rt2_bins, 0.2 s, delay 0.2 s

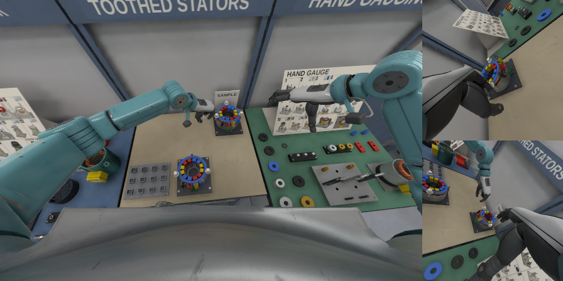R 409 -255 255, 0 0 -100, 70 71 0, 96, tips 15 -30 112, 21 123 113, 4 124 114. L 527 27 107, 14 7 -99, -47 88 0, 15, tips 15 -26 124, 15 -68 126, 7 -44 73. Base. Camera 110 0 611, 51 0 -86, 0 -100 0

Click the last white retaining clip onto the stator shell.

0 128 128 128 128 128 128 0 128 128 128 128 128 128 128 128 128 150 129 100 132 124 150 216 128 128 128 128 128 128 128 128 128 128 128 128
